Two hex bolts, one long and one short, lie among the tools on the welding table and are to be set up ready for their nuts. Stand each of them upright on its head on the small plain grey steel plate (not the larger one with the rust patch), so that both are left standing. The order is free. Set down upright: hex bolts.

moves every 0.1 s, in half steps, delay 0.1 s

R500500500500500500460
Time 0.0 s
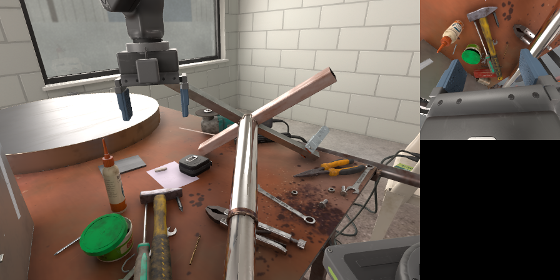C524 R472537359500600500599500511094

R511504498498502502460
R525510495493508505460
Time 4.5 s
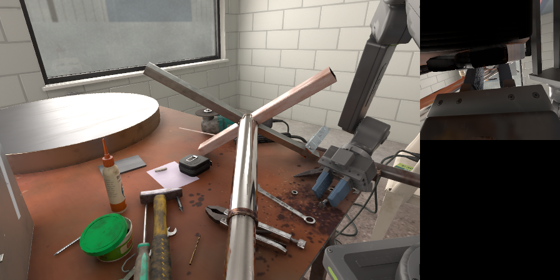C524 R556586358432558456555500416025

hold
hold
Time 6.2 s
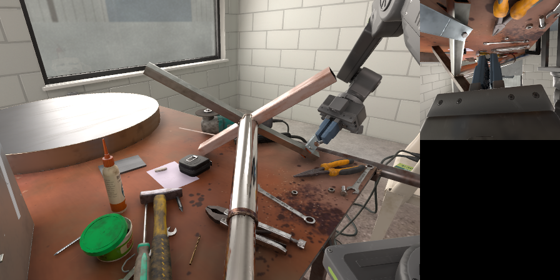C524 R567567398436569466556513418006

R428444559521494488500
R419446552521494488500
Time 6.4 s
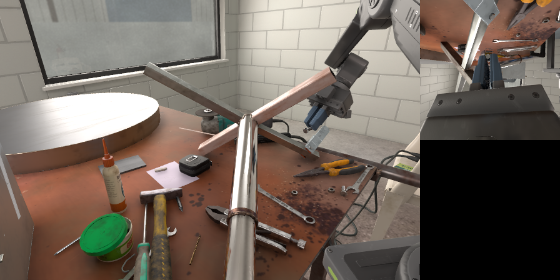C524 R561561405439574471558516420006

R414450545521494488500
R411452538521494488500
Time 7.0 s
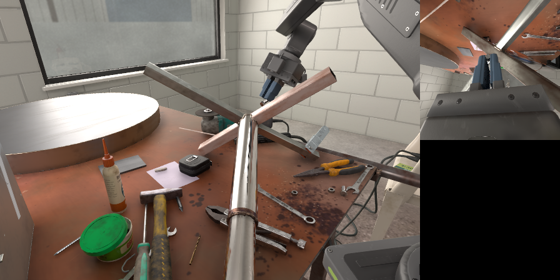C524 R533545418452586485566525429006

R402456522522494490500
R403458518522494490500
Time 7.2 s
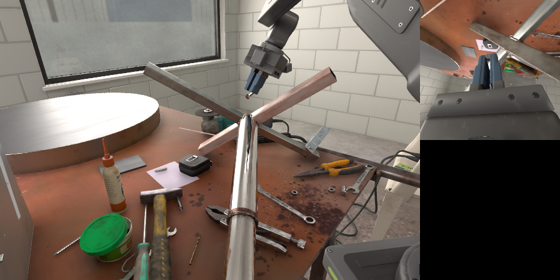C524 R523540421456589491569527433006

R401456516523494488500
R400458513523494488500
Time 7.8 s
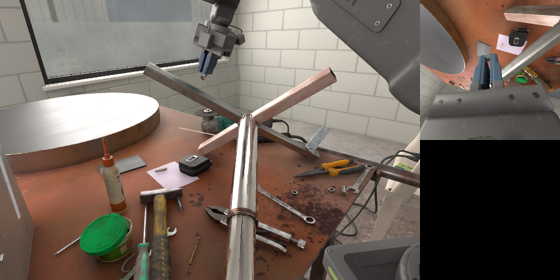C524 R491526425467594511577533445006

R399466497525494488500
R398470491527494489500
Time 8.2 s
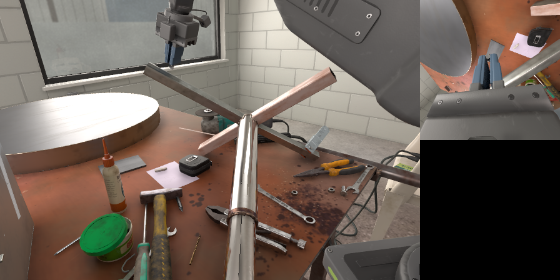C524 R467518424476592529583535457006

R400498467521492486500
R406516458519492483500
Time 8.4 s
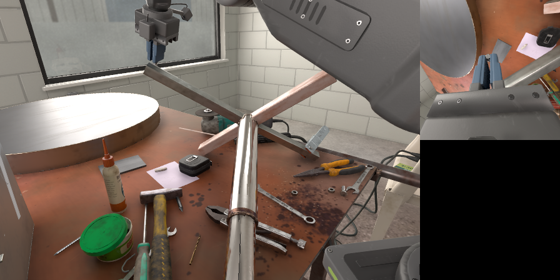C524 R458517422478591535585536461006

R414534451516494481500
R424552451512494480500
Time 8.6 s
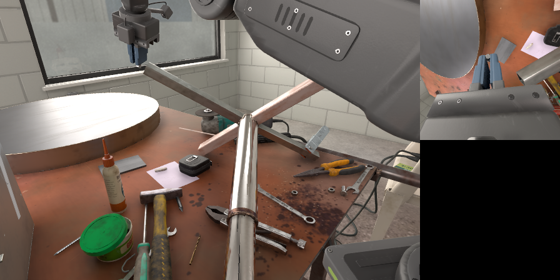C524 R448518417483589541588533466006

R433568455510492480500
R444584461510492481500
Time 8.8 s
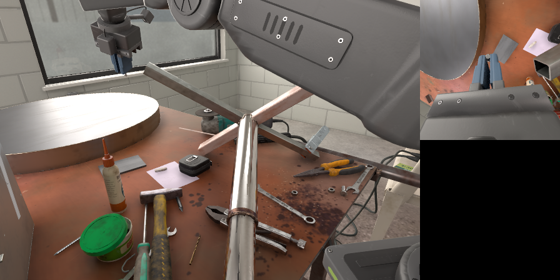C524 R438525411490588546592526470006

R454594463509492483500
R462598466507492483500
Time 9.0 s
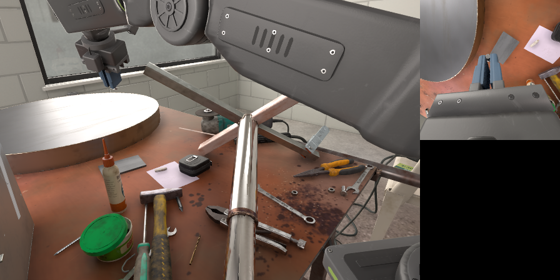C524 R434532408493587548594522473006

R470600468507492483500
R475602471507492483500
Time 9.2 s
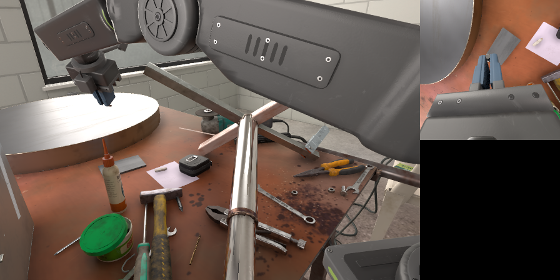C524 R430542404497586550596517476006

R479602472507492485500
R483600470505492487500
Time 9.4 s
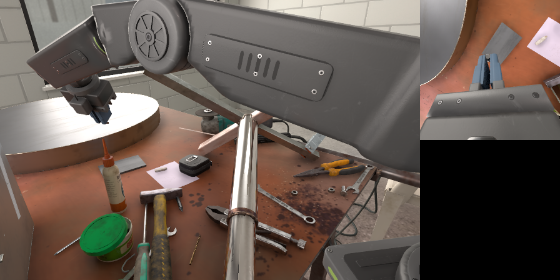C524 R427553401501585553597511479006

R489594473507492487500
R492582478506494489500
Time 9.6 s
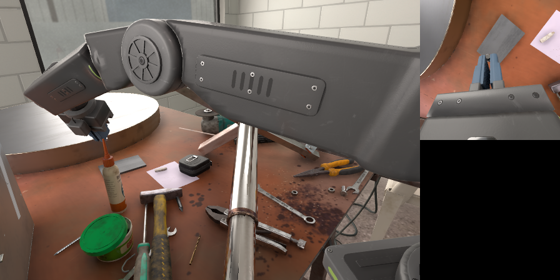C524 R425564398504584555598507482006

R495568483503494493500
R496548489503496494500
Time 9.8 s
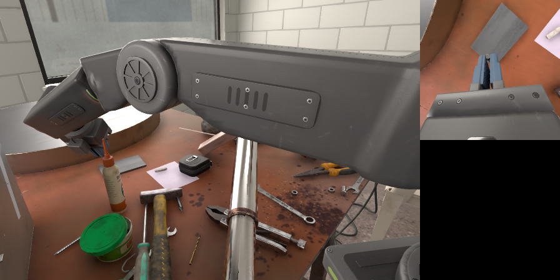C524 R424575395507582557599502485006

R500532492503498496500
R501516496500498498500
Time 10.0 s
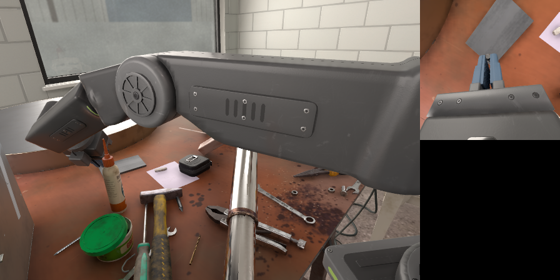C524 R424579394508581558599500487006

hold
R500500500
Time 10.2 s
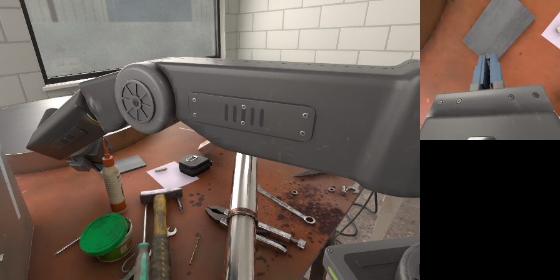C524 R424581393507581558599500487006

hold
R500502500
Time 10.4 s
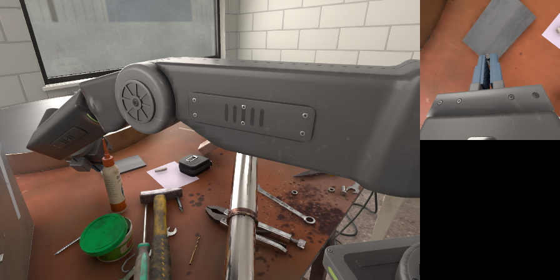C524 R424581393507581558599500488006

R500510500
R500516500
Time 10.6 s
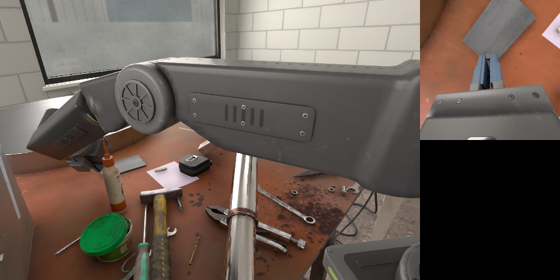C524 R424582393507581558599500487006

R500518500
R500514500
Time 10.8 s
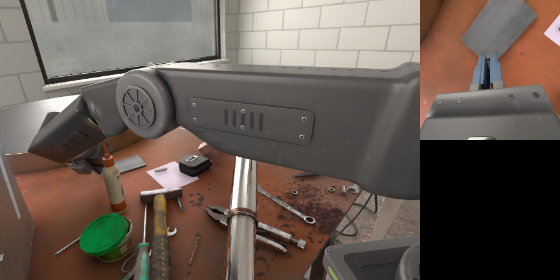C524 R424583393507581558599500487006

R500510502
R500508502
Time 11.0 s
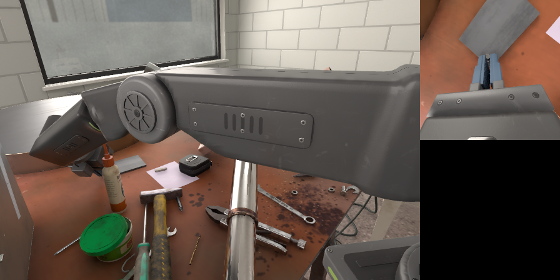C524 R424584393507581558599500487006

R500506500
hold
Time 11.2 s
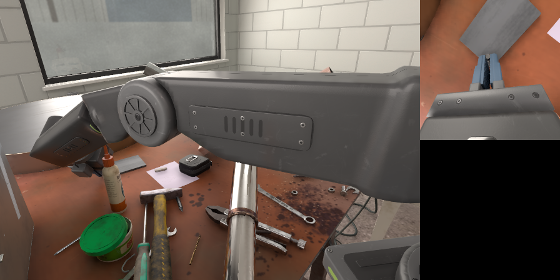C524 R424585393507581558599500488006

hold
R502506498500500500514
hold
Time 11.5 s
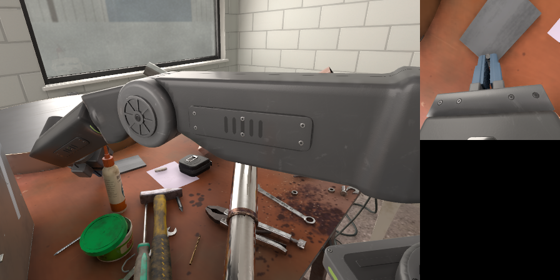C524 R424585393507581559599500488006

hold
hold
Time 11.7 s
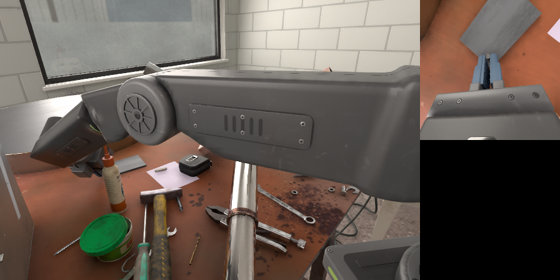C524 R424585393507580559599500488006

hold
hold
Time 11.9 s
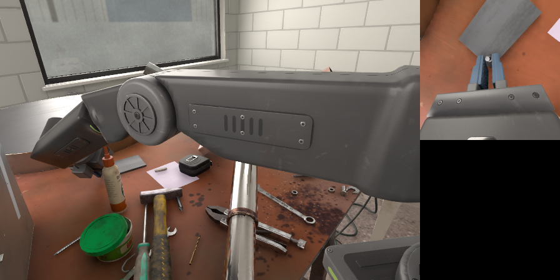C524 R424585393507581559599500488016

R500494498
R500478492
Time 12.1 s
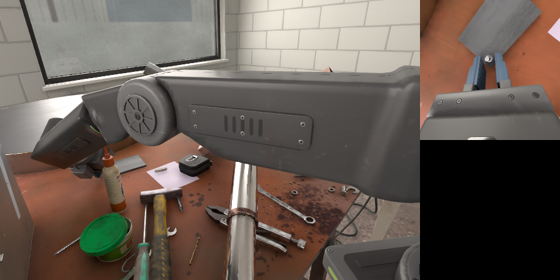C524 R424585393507581559599500488020

R499458485498500500500
R509438483494502501500
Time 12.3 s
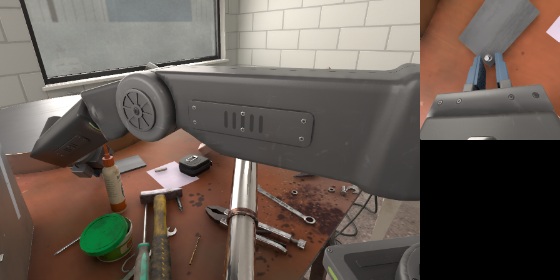C524 R424584393507581559599500487020

R527426487487506502500
R546418493481508503500
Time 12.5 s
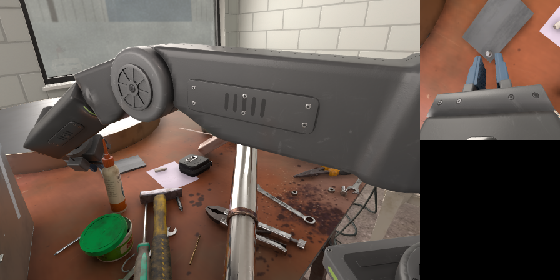C524 R425578391507582557599500487020

R558416495477510504500
R567418490475510505500
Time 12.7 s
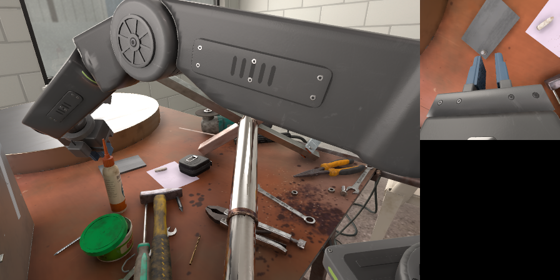C524 R431567390508586550599500483020

R574422486473510505500
R581428483473510505500
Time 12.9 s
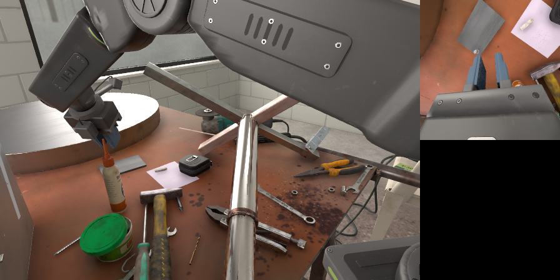C524 R438558389508591541598501480020

R585434482473512505500
R589442480475512505500
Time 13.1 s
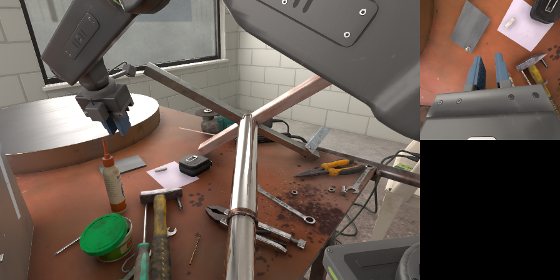C524 R444552387507594534597501477020

R592446485475510505500
R597452492477508506500
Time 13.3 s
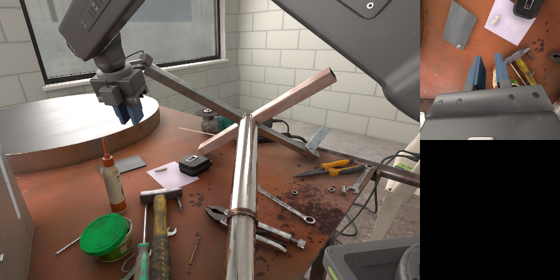C524 R454546385507597525596500473020

R600456499477508506500
R600460507477510506500
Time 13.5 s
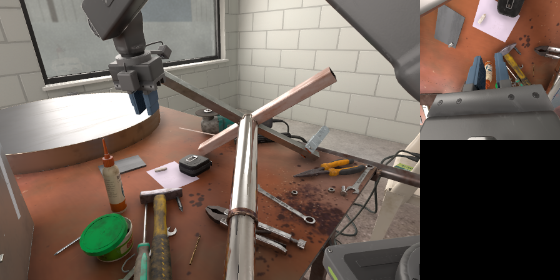C524 R464540384505599516595500470020

R601464513478510506500
R602470519480508508500
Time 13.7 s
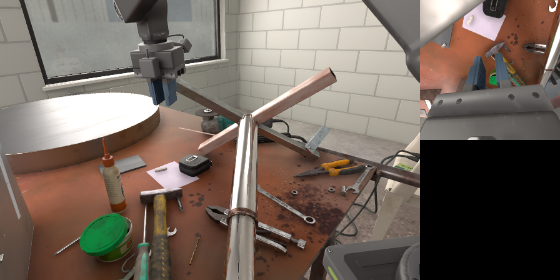C524 R475536385503600508594500467020

R601474527480508508500
R599484537480510508500
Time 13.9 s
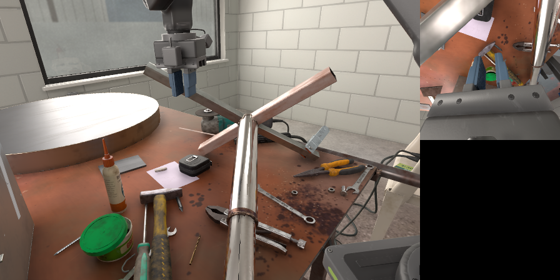C524 R488532387499600499593501463020

R595492545482510509500
R595500549484508509500
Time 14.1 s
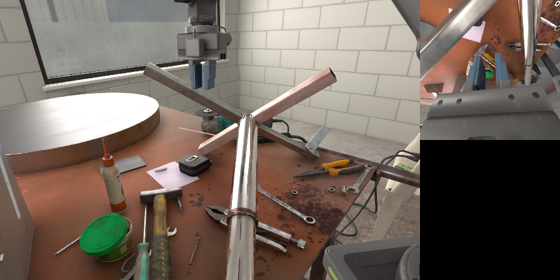C524 R499531392495600491592501460020

R592502552484508511500
R591508554486508512500
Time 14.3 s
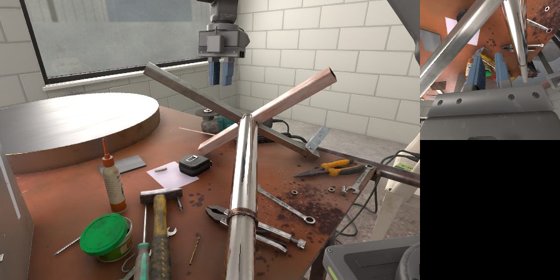C524 R506530396492599487591502458020

R592512552486508512500
R595518549486508512500
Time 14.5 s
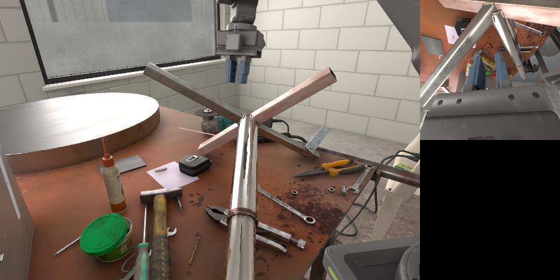C524 R516531401487598482589503455020

R595522545486508512500
R595528534486508512500
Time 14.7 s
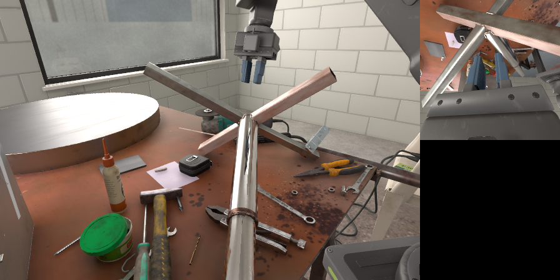C524 R526533407483596477588504452020

R595536524485510513500
R592548507483510513500
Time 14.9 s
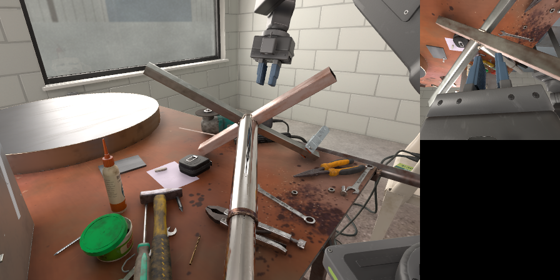C524 R536535411478593472586506449020

R589556493481508513500
R583560479481506515500
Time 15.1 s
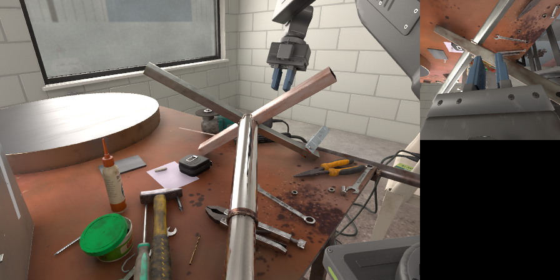C524 R546540412472590468584507446020

R579564470481506515500
R575566461479508512500
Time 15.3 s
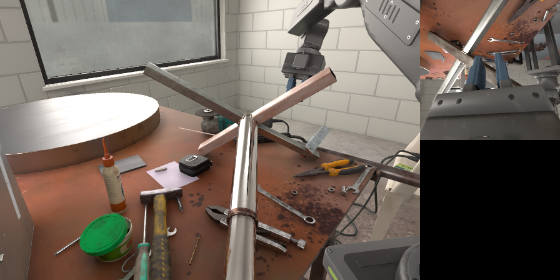C524 R555547410466586462582507443020

R568566454479508512500
R560566442479506512500
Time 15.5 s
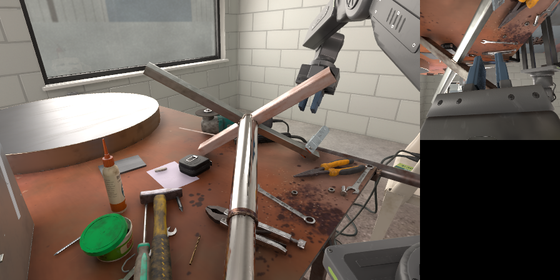C524 R565555405459580456579507440020

R550566432479504512500
R534560419482504511500
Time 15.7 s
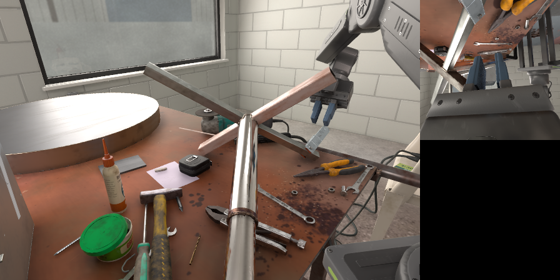C524 R571562398455574451578506438020

R517554410482504509500
R503548409484502507500
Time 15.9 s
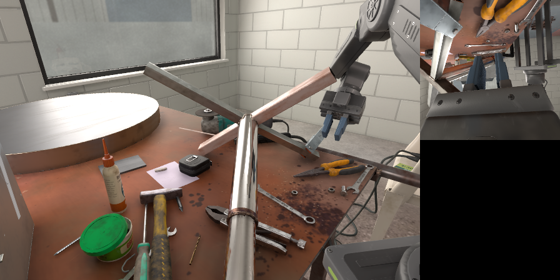C524 R573567392452570447577505436020

R493542411485500505500
R488534424487500504500
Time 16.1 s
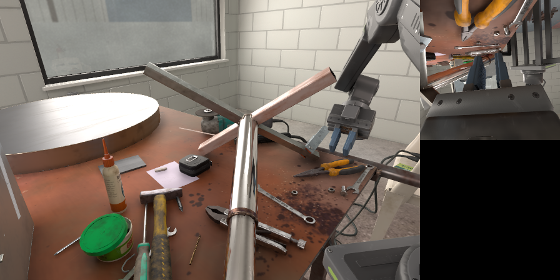C524 R574573382449565444576504435020

R485528438489500502500
R488520455493500503500
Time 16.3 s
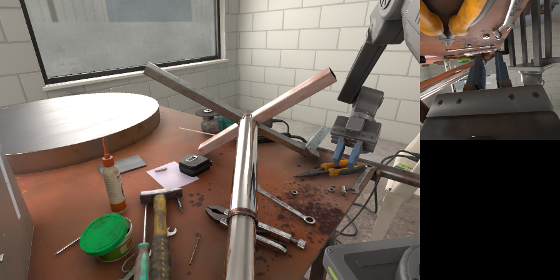C524 R573577373448561441576502435020

R491512470496498501500
R495506485
